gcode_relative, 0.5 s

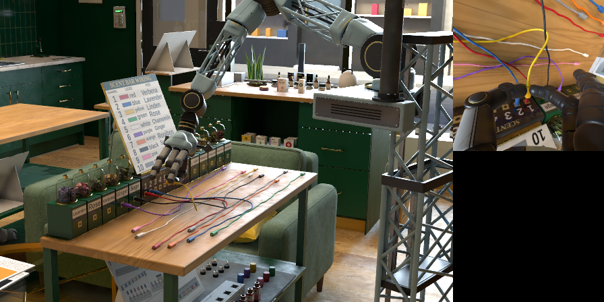R 591 414 960, -11 46 -88, -37 80 47, 3, tips 0 -15 158, 30 95 176, 0 11 160, -30 96 176. Base. Camera -1015 1937 1569, 65 -73 -22, -74 -67 2

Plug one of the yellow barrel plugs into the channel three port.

G91 G1 X38.8 Y-14.9 Z-35.5 A2.3 B1.3 C-7.2 S0.0
